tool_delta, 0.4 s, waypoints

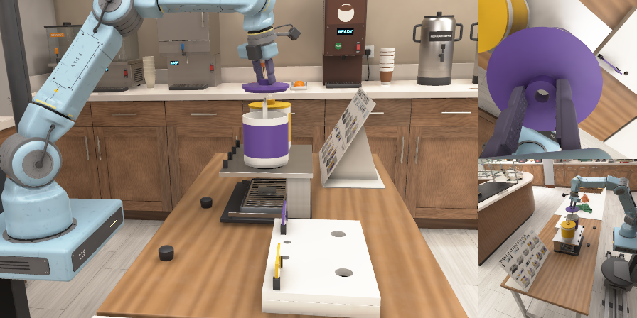R 74 111 1154, 20 97 17, 64 0 -77, 31. Base. Camera 477, -1 26 96, 100 3 0

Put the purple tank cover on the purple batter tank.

R490497529499500500470 B500500500
